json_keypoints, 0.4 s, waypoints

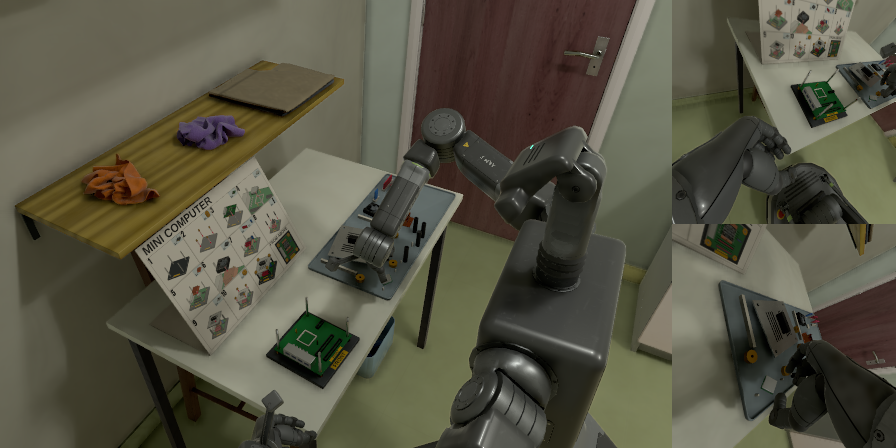R 399 -222 65, -25 -23 -94, 62 -78 3, 19, tips 17 23 106, 17 70 107, 6 44 74, -10 40 66, -21 39 59. L 332 255 95, -42 -66 -63, -90 23 37, 20, tips 15 -29 124, 21 -64 125, 4 -64 125, -12 -65 122, -27 -67 109. Base. Camera 43 653 990, 37 -67 -64, -87 -49 0
{"right": {"points": [429.2, -193.7, 177.8, 387.2, -206.5, 64.5, 411.5, -237.0, 65.6], "thumb": [16.9, 22.9, 106.1], "index": [17.0, 70.0, 107.0], "middle": [6.0, 43.7, 73.7], "ring": [-9.7, 40.4, 65.9], "little": [-21.2, 38.9, 58.8]}, "left": {"points": [382.9, 334.1, 170.0, 314.4, 259.8, 102.4, 350.1, 250.9, 87.7], "thumb": [15.3, -29.3, 124.3], "index": [20.9, -64.0, 125.1], "middle": [4.1, -63.9, 125.5], "ring": [-12.4, -64.8, 121.7], "little": [-27.4, -66.9, 109.1]}, "base": [0.0, 0.0, 0.000]}

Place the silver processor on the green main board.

{"right": {"points": [426.3, -213.6, 142.4, 381.3, -229.9, 30.6, 407.7, -260.0, 31.5], "thumb": [16.8, 22.7, 106.4], "index": [16.8, 71.7, 107.5], "middle": [6.6, 43.8, 74.6], "ring": [-9.8, 40.0, 66.7], "little": [-21.1, 38.6, 59.1]}, "left": {"points": [383.2, 333.8, 169.9, 314.6, 259.5, 102.3, 350.2, 250.6, 87.6], "thumb": [15.3, -29.5, 124.3], "index": [20.9, -63.7, 125.6], "middle": [4.1, -63.8, 125.5], "ring": [-12.4, -65.3, 121.7], "little": [-27.3, -66.7, 109.0]}, "base": [0.1, 0.1, 0.000]}
